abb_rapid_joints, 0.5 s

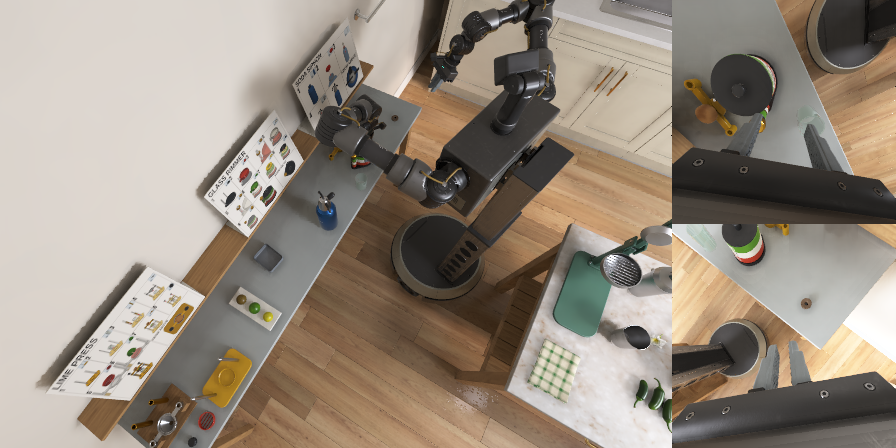R joints 108 57 -109 128 -56 4 -85, 459 -253 1044, 17 39 -91, 91 -41 0, 15. L joints 107 19 -123 112 -60 4 -117, 476 163 959, 2 2 -100, -89 46 -1, 59. Torso joints 788. Base. Camera -133 793 2250, 32 -22 -92, -69 -72 -7
T_ROB_R: MoveAbsJ [107.9,57.3,-108.8,127.6,-56.4,3.6,-85.0], vmax, fine, tool0;
T_ROB_R: g_MoveTo 15.0;
T_ROB_L: MoveAbsJ [106.7,18.5,-123.3,112.3,-59.6,3.7,-117.1], vmax, fine, tool0;
T_ROB_L: g_MoveTo 59.5;
Set_torso [788.4];
Set_base [0.0,0.0,0.0];

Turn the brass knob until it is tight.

T_ROB_R: MoveAbsJ [107.9,57.4,-108.8,127.5,-56.4,3.6,-85.1], vmax, fine, tool0;
T_ROB_L: MoveAbsJ [111.0,20.9,-119.7,130.2,-62.2,1.3,-102.7], vmax, fine, tool0;
T_ROB_L: g_MoveTo 59.7;
Set_base [-0.2,0.0,0.0];
